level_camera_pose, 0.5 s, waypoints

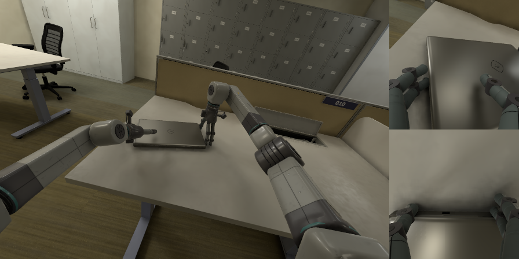R 133 438 679, -4 100 -2, 25 -1 -97, 121, tips 0 -68 147, 12 71 147, -12 68 148. L -156 422 599, 21 49 85, 97 -23 -11, 82, tips 0 51 146, 12 -50 147, -12 -47 147. Camera 455, 10 52 85, 98 -18 0
R533610420496600498525499403121t500500500i500500500m500500500 L461605400521549585597477489082t500500500i500500500m500500500

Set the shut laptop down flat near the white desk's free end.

R540606421495600499526500403126t500493498i500503500m500507499 L456600395525548584596474487120t500524500i500475499m500489505
